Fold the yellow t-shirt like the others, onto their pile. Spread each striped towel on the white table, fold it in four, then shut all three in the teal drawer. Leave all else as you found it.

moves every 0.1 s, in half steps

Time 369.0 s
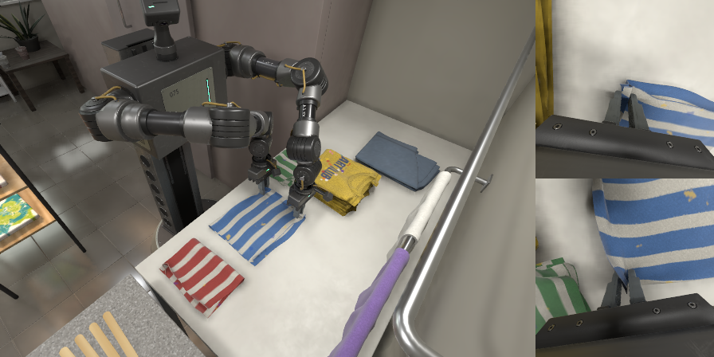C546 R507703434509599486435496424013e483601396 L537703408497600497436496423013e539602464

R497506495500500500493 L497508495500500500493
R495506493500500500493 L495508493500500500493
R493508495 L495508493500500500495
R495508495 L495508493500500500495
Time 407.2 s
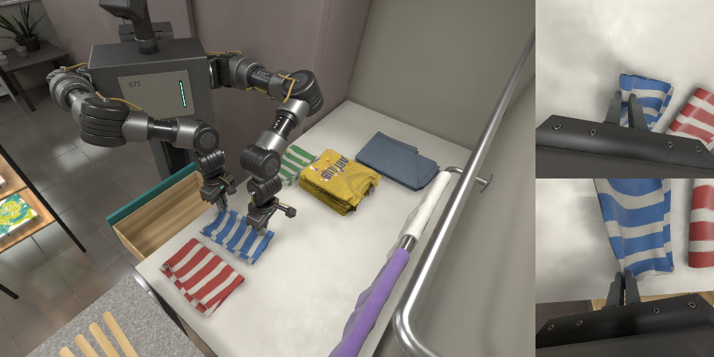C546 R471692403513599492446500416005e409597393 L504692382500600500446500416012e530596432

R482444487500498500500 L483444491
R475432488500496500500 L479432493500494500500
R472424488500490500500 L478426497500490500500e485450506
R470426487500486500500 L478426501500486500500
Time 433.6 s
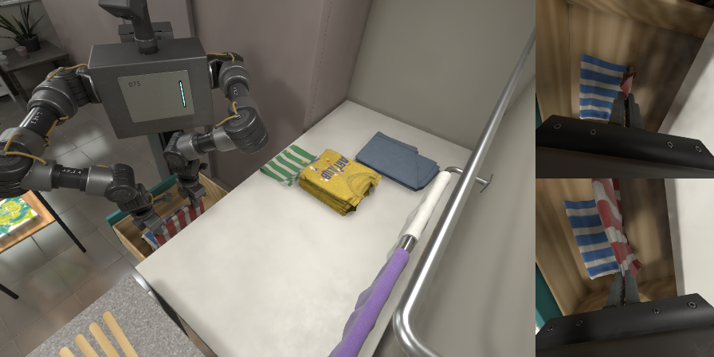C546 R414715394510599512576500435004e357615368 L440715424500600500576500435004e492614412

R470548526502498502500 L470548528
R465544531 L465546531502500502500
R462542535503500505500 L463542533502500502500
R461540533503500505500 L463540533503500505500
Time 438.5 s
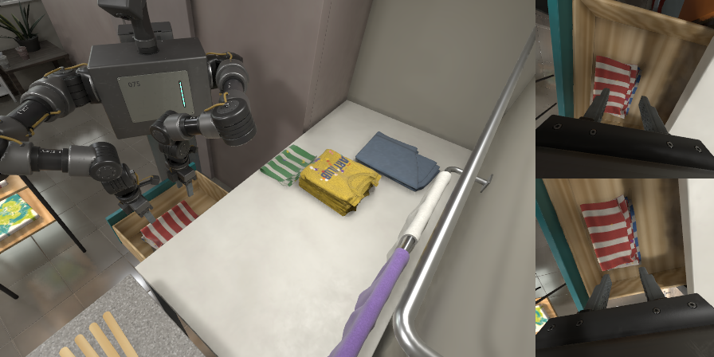C546 R407698399510599513576501435049e349603369 L433699430499600501576501435052e486605411

R539456455498500500500 L562450463
R537470455 L568460462
R535476455 L575464461
R535480455 L581468462498500498503
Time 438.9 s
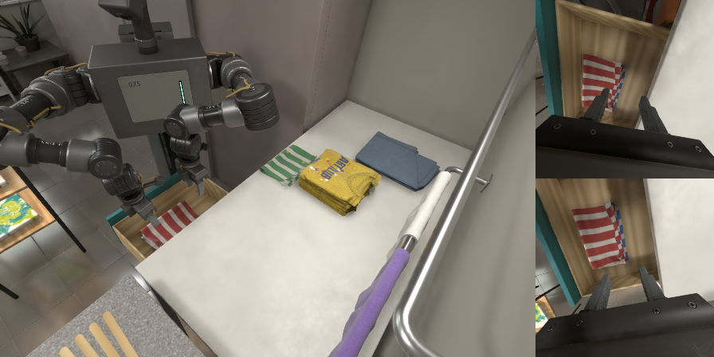C546 R414691390510599512576500435049e353597370 L446690423499600501576501435052e502597416

R533484456 L586472464
R533486458 L590476467e582462547
R530488460 L590478469500500500500e575454552
R528490462 L587480473e571460553
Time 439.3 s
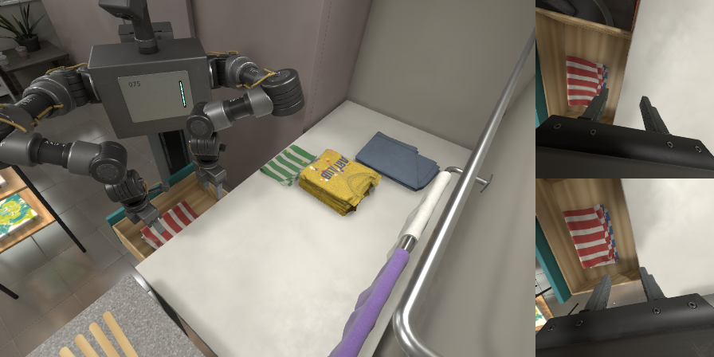C546 R421688382510599512576500435049e357596371 L463685416500600500576500435055e517590425

R524492463 L584482478
R521494467 L579486484
R521496471 L574488489
R518498472 L573490497
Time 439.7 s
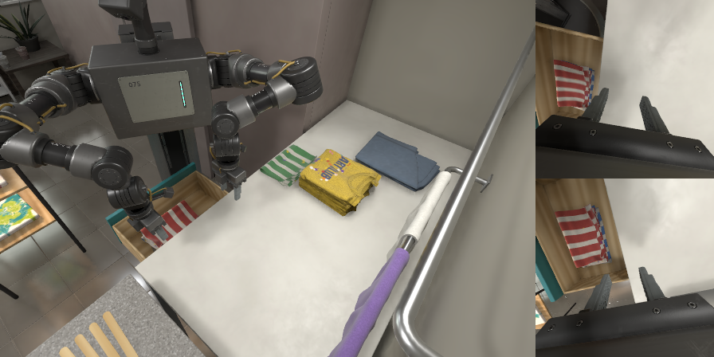C546 R425687375510599512576500435049e361595371 L479682413500600500576500435055e530588435

R518498472 L576488505500500500503
R518496474 L579488512
R518496474 L582490518e555494563
R518498476 L583492527e553494567
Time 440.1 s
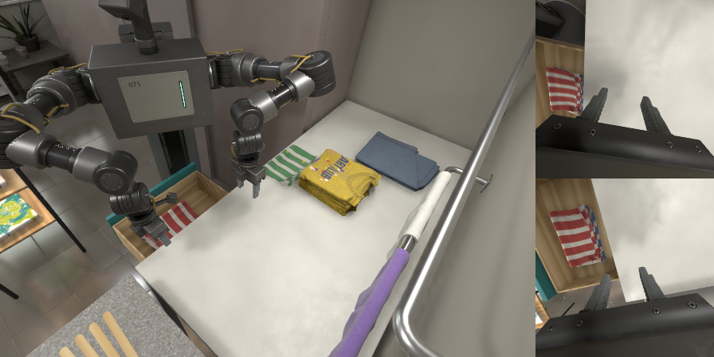C546 R429687370510599512576500435049e365595372 L494680415500600500576500435058e541587446

R516498476 L582492533
R513498478 L585492539
R513498478 L586492545
R513498482 L587494552
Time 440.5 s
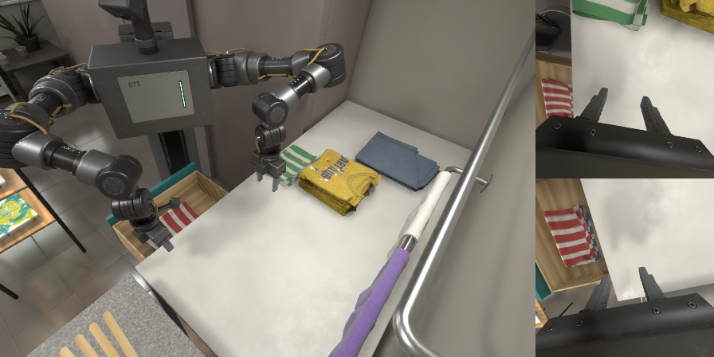C546 R432686365510599512576500435049e369595373 L511678422500600500576500435058e552588462

R513498482 L587494555e546510596
R511498483 L588496562e541512601
R508500485 L583496565
R503500490 L568498559
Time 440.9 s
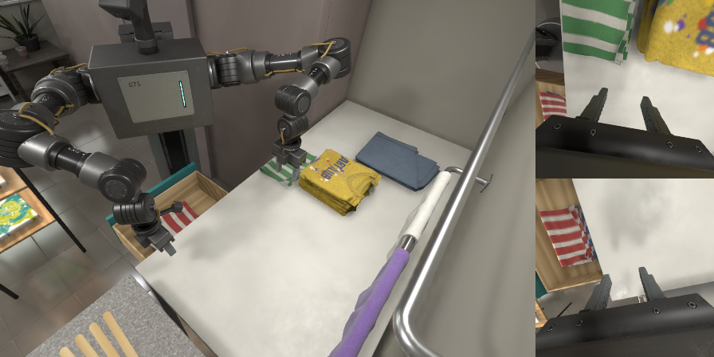C546 R434686362510599512576500435049e372596373 L527678434499600500576500435058e560591482

R503500494 L550498546
R501500496 L529500525
hold
L500500500
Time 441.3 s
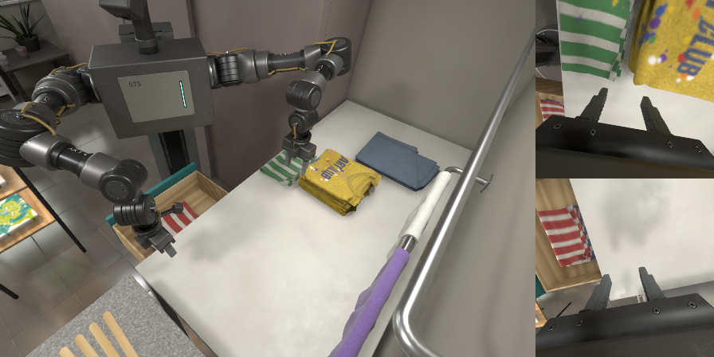C546 R435686361510599512576500435049e373596373 L534678440500600500576500435058e563594491

L498500500
hold
B496500500
B484500500
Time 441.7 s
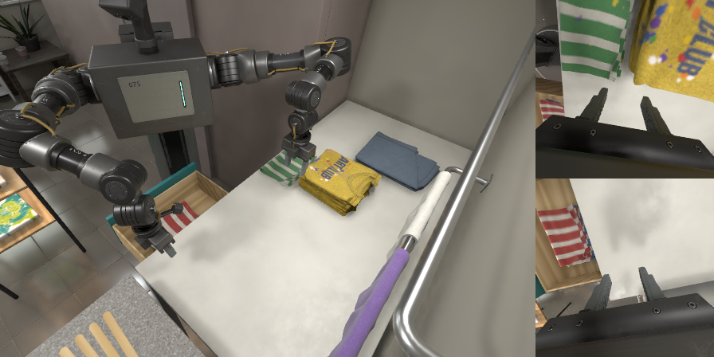C546 R435686361510599512576500435049e372596374 L534678440500600500576500435058e563594491

B468500500
B456500501
B453500501
B457500501
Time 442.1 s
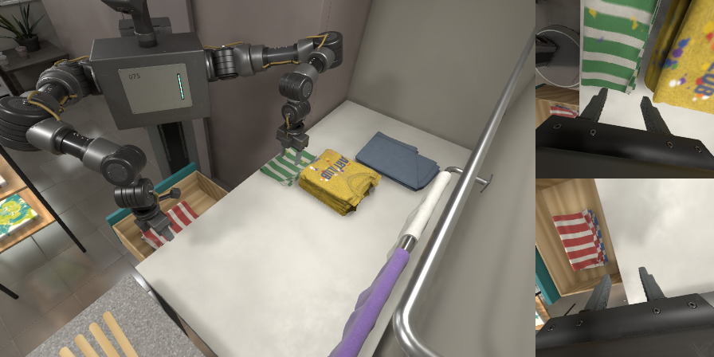C546 R429686378510599512576500435049e367596389 L529677457500600500576500435058e557594507

B469500501
B486500501
hold
hold
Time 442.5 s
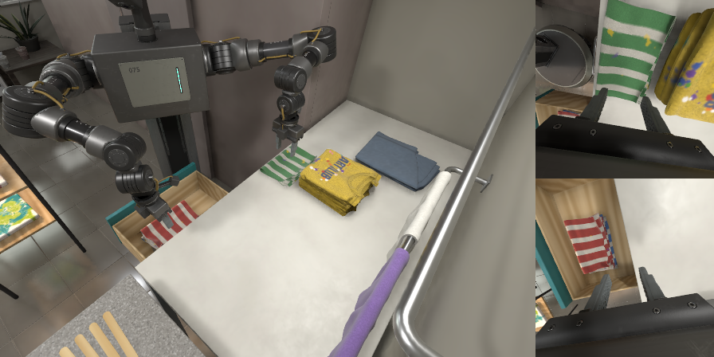C546 R427686385510599512576500435049e365596397 L526677464500600500576500435058e555594515

R500500498
hold
hold
hold
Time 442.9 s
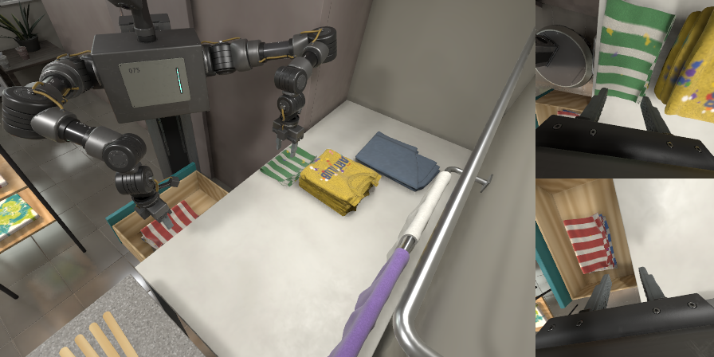C546 R427686385510599512576500435049e365596397 L526677464500600500576500435058e555594515

hold
hold
hold
hold
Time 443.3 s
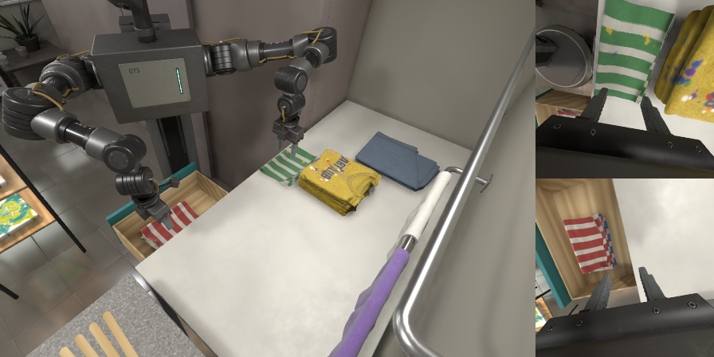C546 R427686385510599512576500435049e365596397 L526678464500600500576500435058e555594515

L500510502
L500522502
L499536504
L499544506
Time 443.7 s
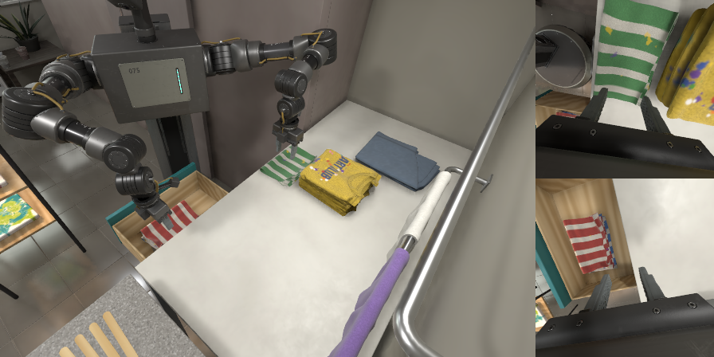C546 R427686385510599512576500435049e365596397 L526681464500600500576500435058e555596514

L499550508
L499552506
L499552504
L500550502
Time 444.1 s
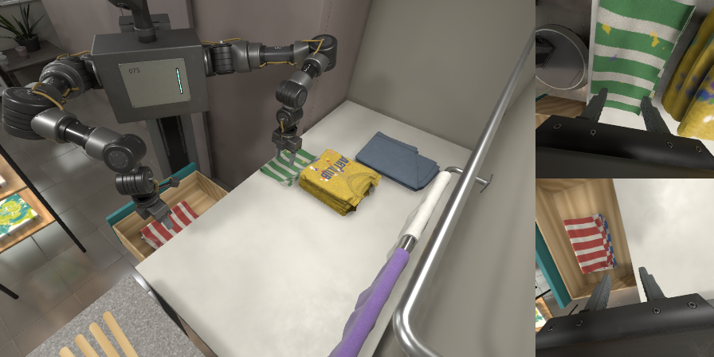C546 R427686385510599512576500435049e365596397 L526691465500600500576500435058e556601513

L500550502
L500548500e500518488
L500542500
L500530500
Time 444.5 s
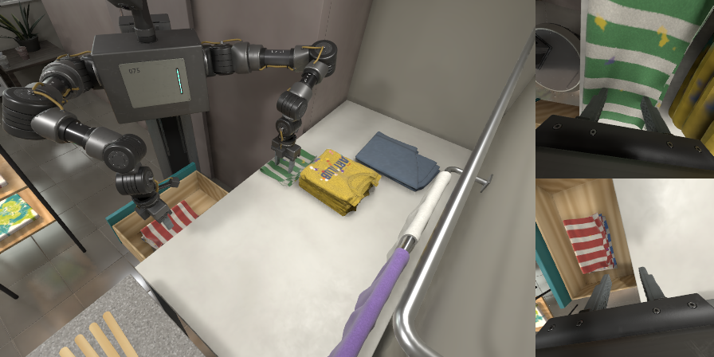C546 R427686385510599512576500435049e365596397 L526701466500600500576500435058e556605511

L500516500
L500506500
hold
hold
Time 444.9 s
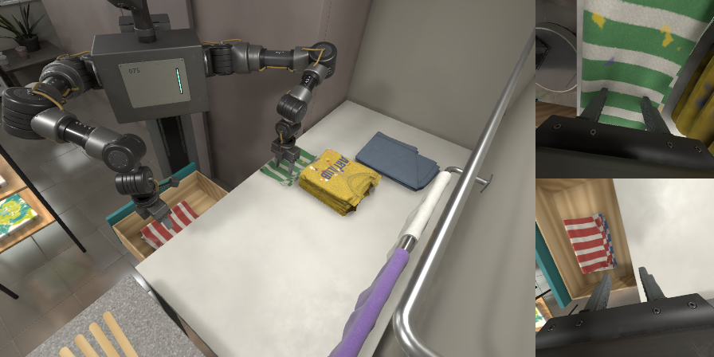C546 R427686385510599512576500435049e365596397 L526703466500600500576500435058e556606510

hold
L493500493
L484500483
L474500470
L467502461
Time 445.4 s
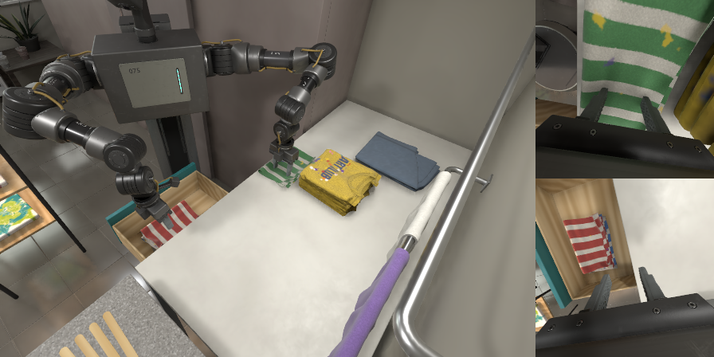C546 R427686385510599512576500435049e365596397 L524703463500600500576500435058e555606506

L464502458
L462500458
L462500458
L462502458e476492442
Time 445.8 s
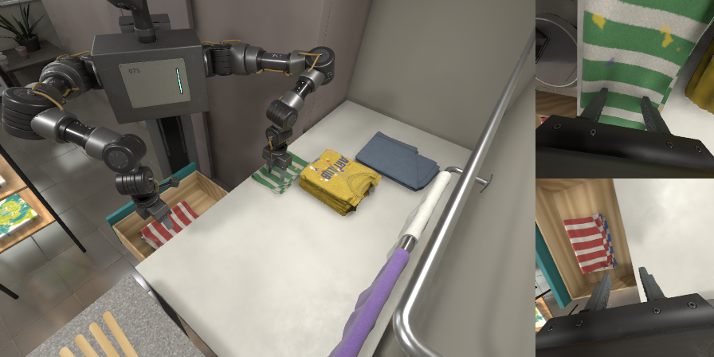C546 R427686385510599512576500435049e365596397 L517703455500600500576500435058e552605495

L464502458
L462500456
L462500456
L464500458
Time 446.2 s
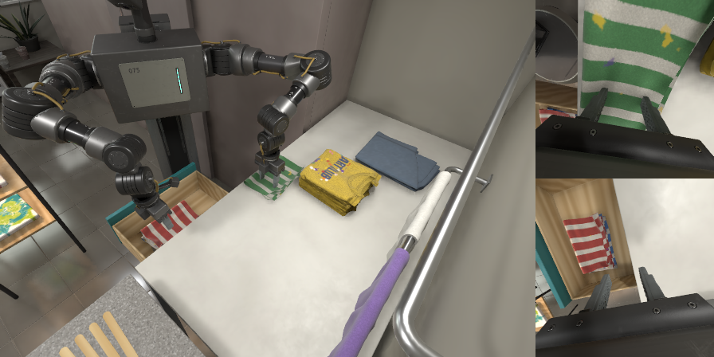C546 R427686385510599512576500435049e365596397 L510703446500600500576500435058e547604484

L471502465
L480502475
L488500488
L495500495
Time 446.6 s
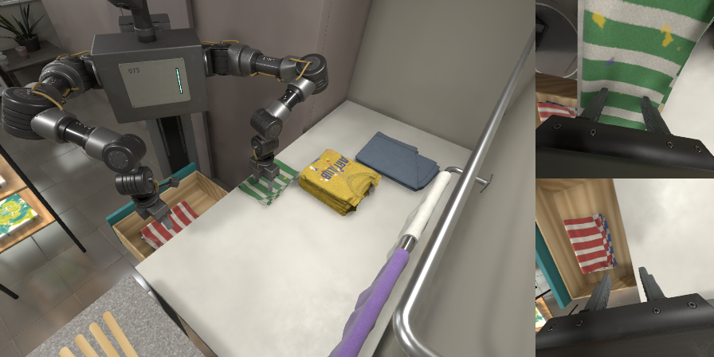C546 R427686385510599512576500435049e365596397 L505703441500600500576500435058e543604478

hold
hold
L493500491
L483502481
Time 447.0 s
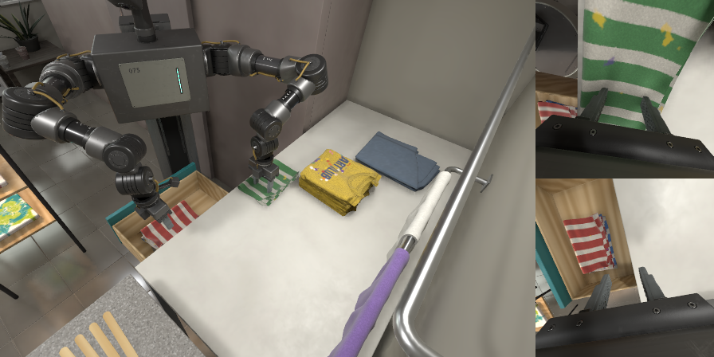C546 R427686385510599512576500435049e365596397 L504703440500600500576500435058e543604477

L470502469
L463500460
L460500456e464496454
L460502454e459496451
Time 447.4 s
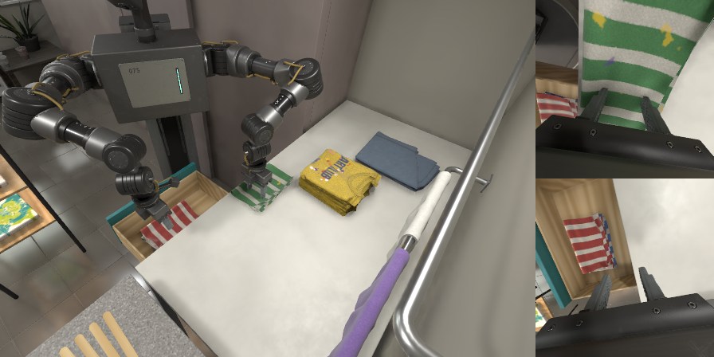C546 R427686385510599512576500435049e365596397 L498703432500600500576500435058e537604470

L463500452
L463500450
L463502450
L465502450
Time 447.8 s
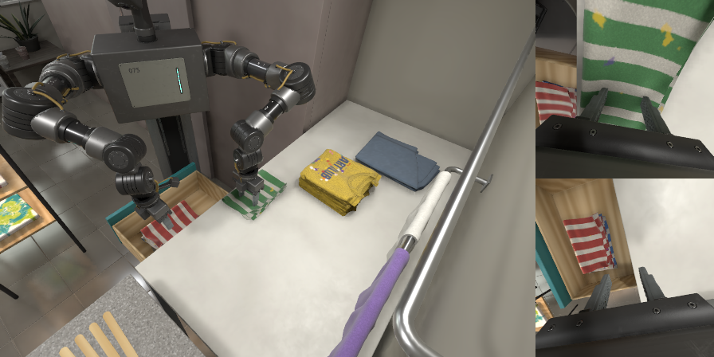C546 R427686385510599512576500435049e365596397 L491703422500600500576500435058e529604461

L465500450
L465500450
L465502450
L467502451
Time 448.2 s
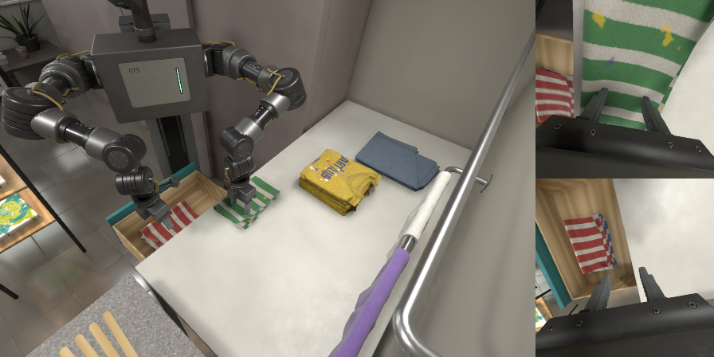C546 R427686385510599512576500435049e365596397 L484703413500600500576500435058e521605454

L467500451
L467500449
L467502449
L467502449e448502470
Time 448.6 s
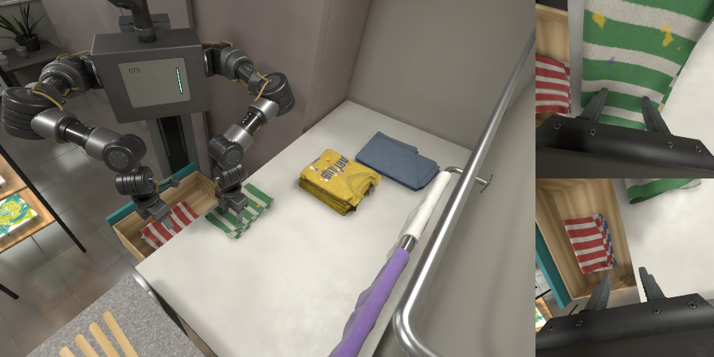C546 R427686385510599512576500435049e365596397 L478703403500600500576500435058e512606447

L465500448e446498472
L467500451
L472500457
L480502469
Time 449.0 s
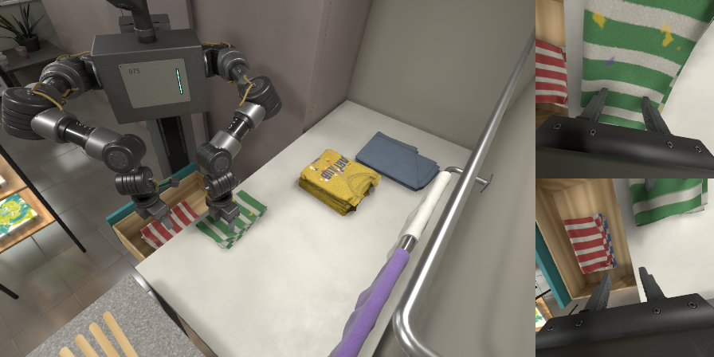C546 R427686385510599512576500435049e365596397 L472703394500600500576500435058e501607442

L490502484
hold
L500500500
hold
hold
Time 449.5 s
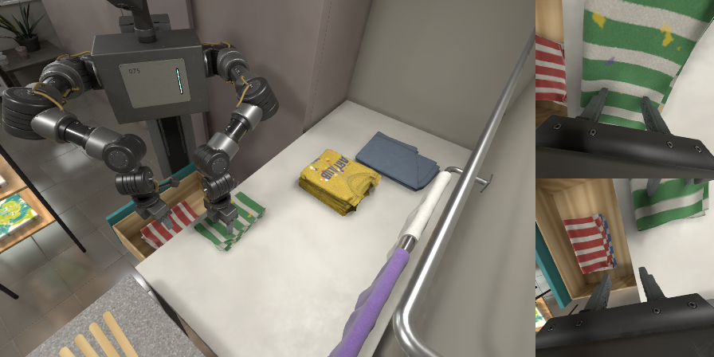C546 R427686385510599512576500435049e365596397 L471703392500600500576500435058e499607441

L500486500
L502470502500500500497
R504500501 L505454509
R510500503 L509450518
